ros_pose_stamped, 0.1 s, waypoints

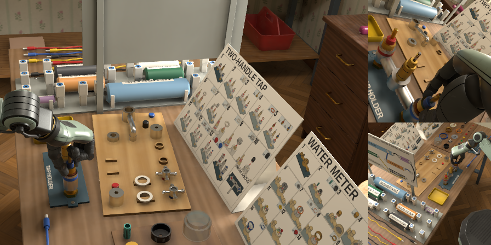R 475 67 99, 3 4 -100, 70 71 5, 9, tips 16 35 149, 24 73 150, 8 54 84, -13 50 74. Base. Camera 620 -978 929, 10 83 -55, 99 -6 9
pose: {position: {x: 0.4752, y: 0.0667, z: 0.0988}, orientation: {x: 0.377, y: 0.926, z: 0.024, w: 0.008}}
gripper: {position: 0.0092}
thumb: {thumb_x: 0.0157, thumb_y: 0.0351, thumb_z: 0.1489}
index: {index_x: 0.0244, index_y: 0.0733, index_z: 0.1504}
middle: {middle_x: 0.0082, middle_y: 0.0536, middle_z: 0.0839}
ring: {ring_x: -0.0134, ring_y: 0.0501, ring_z: 0.0744}
base: {forward: 0.0000, left: 0.0000, turn_left: 0.000}

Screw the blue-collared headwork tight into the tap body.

pose: {position: {x: 0.4754, y: 0.0667, z: 0.0993}, orientation: {x: 0.378, y: 0.925, z: 0.021, w: 0.011}}
gripper: {position: 0.0152}
thumb: {thumb_x: 0.0221, thumb_y: 0.0303, thumb_z: 0.1481}
index: {index_x: 0.0209, index_y: 0.0793, index_z: 0.1497}
ring: {ring_x: -0.0134, ring_y: 0.0501, ring_z: 0.0745}
base: {forward: -0.0006, left: 0.0000, turn_left: 0.000}
